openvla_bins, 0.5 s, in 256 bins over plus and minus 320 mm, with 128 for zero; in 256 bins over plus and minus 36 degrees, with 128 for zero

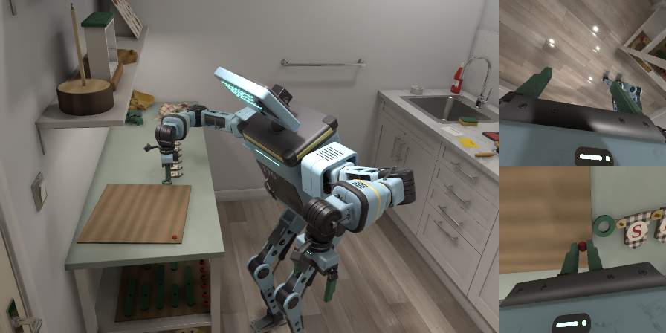R -361 42 1849, -4 88 47, -17 -47 87, 16. L 163 300 1081, -4 88 47, -55 -41 73, 110. Base. Camera 977, 4 -88 -47

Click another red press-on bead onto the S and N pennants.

116 107 172 128 128 126 1 128 128 128 128 128 128 255 128 128 128
